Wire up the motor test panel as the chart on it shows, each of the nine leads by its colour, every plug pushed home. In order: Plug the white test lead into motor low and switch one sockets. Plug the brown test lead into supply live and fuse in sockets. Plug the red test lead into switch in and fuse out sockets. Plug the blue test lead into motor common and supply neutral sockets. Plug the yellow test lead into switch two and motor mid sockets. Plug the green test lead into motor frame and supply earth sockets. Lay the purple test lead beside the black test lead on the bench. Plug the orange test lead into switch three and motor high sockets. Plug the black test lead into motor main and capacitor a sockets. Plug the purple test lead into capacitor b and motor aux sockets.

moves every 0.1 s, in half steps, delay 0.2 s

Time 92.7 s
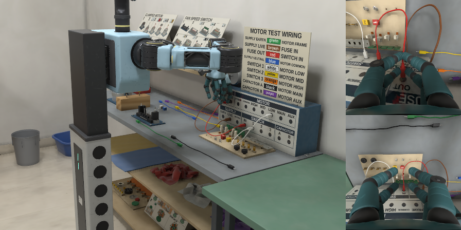C515 R548600699500600500450500586020t518482631i519518631m481518631r481482631e550548623 L563616741507599488450514585000t519503631i519494632m481489631r481510631e484559767

L517498511
hold
hold
hold
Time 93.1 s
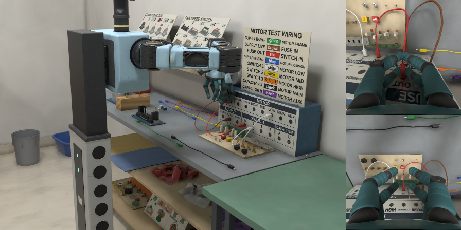C515 R547600699500600500450500586020t518482631i519518631m481518631r481482631e550548623 L565616742507599488450514585000t519503631i519494632m481489631r481510631e486558763

R501500502
hold
L504500505t500477485i500536473m500535477r500466477
L499498503t500491493i500519487m500520489r500481489
L498498501t500509499i500497497m500501498r500500498
Lt500515500i500488499m500494500r500508500
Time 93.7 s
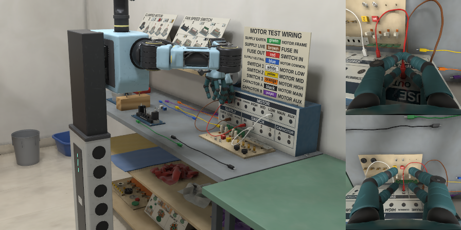C515 R547600699500600500450500586020t518482631i519518631m481518631r481482631e550548623 L565616742507599488450514585000t519503631i519494632m481489631r481510631e486558762

L494494500t500515501i500488501m500493500r500508500
L485484495t500508501m500493501r500507501
L469472490500498500500m500497501r500503501
L455458487500496500500
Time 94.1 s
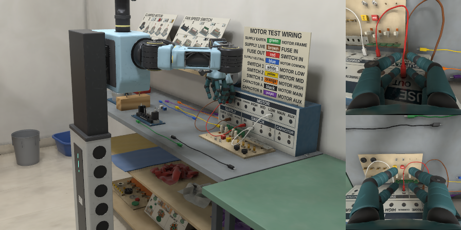C515 R548600699500600500450500586020t518482631i519518631m481518631r481482631e550548623 L565616742507599488450514585014t519516631i519486630m481484631r481516631e486558764

R495498504502506499500 L438454488499486503500m500501500r500499500e474486556
R497500510504518499500 L423454492499472504500e462486567
R498502518506536498500 L406466498499452509500e454488572
R499504526509556497500 L391478503500434513500
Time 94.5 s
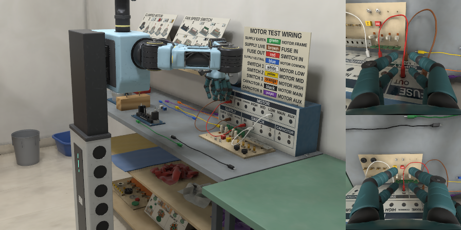C515 R548600699500600500450500587020t518482631i519518631m481518631r481482631e550548623 L559611740508599488448514584020t519518631i519482631m481481632r481519631e482557771

R499504532514572497500 L383486511501420515500
R500506534516582498500e502504510 L377492513501412515500
R498506537517588500500e502500512 L376494515503410514500
R499506539518590502500e502502512 L375494513503408514500
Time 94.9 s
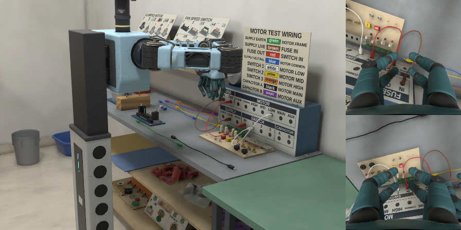C515 R548601703502600504475496597020t518482631i519518631m481518631r481482631e550549624 L544606740507599491423511563020t519518631i519482631m481482631r481518631e473556783

R499506539520590503500 L377494513505410513500
R501506538521590505500 L380496514504410511500
R501506538522590507500 L391496512506418511500
R501506538522588509500 L410496509505432509500
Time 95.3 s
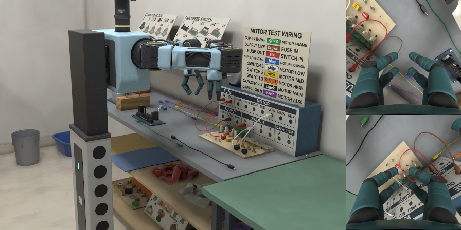C515 R548602709505599512525487596020t518482631i519518631m481518631r481482631e550549626 L524605742504600496402505517020t519518631i519482631m481482631r481518631e462556793

R499506539525588510500 L436498506503452508500
R501506538526588512500 L462500505502472506500
R501506538526588514500 L482500502
R501506538525588516500e500514513
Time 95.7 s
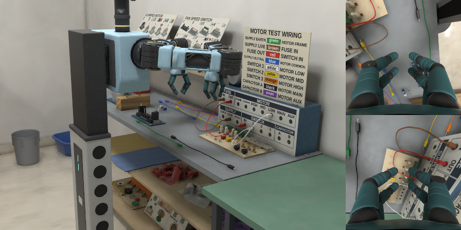C515 R549603716509597520569479569020t518482631i519518631m481518631r481482631e550552629 L508604744502600499403502477020t519518631i519482631m481482631r481518631e454557798

R500506536528586518500e499514515
R498506537528586520500e499514515
R498506537529584521500
R500506536530582523500
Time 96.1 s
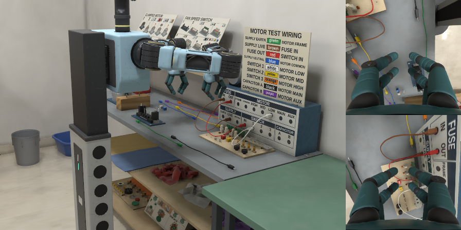C515 R550604723513595529595480524020t518482631i519518631m481518631r481482631e550554631 L506605745500600500404500471020t519518631i519482631m481482631r481518631e453557799

R501506533527572522500
R499504528523560517500
R498504518516542514500
R497500510509524507500
